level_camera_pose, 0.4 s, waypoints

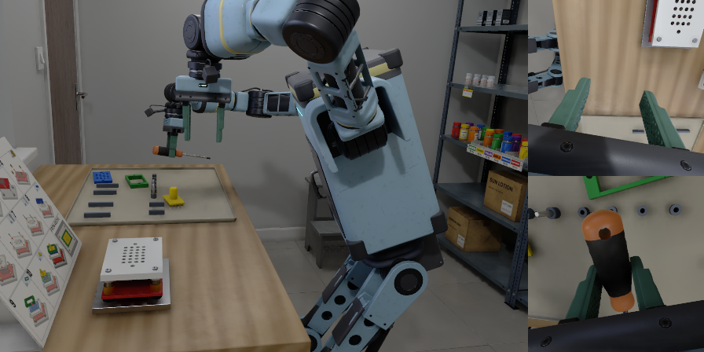R -302 383 1643, -6 98 -19, -39 15 91, 32. L -119 196 1024, -1 100 0, -100 -1 -1, 56. Base. Camera 491, 1 26 96, 100 -5 0
R424596661494598481461515591032 L470549506499600500400499499056 B500500500

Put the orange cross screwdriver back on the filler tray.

R420602685499600497477503597015
